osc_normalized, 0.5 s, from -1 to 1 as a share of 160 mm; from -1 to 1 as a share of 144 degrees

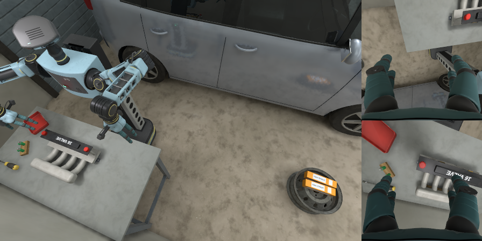R 408 -163 1113, -1 0 -100, -28 96 0, 112, tips 19 -66 131, 19 66 131, -19 66 131, -19 -66 131. L 300 458 1226, 0 -12 -99, -14 -98 12, 112, tips 19 66 131, 19 -66 131, -19 -66 131, -19 66 131. Base. Camera 511 877 1950, -42 -21 -88, -34 94 -6

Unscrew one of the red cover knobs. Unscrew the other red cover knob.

[0.000, 0.006, 0.001, 0.000, 0.000, 0.000, -1.00, 0.000, 0.000, 0.000, 0.000, 0.000, 0.000, 0.000, 0.000, 0.000, 0.000, 0.000, 0.000, 0.331, -0.522, -0.551, -0.070, -0.033, -0.271, -1.00, 0.000, 0.000, 0.000, 0.000, 0.000, 0.000, 0.000, 0.000, 0.000, 0.000, 0.000, 0.000, 0.000, 0.000, 0.000]
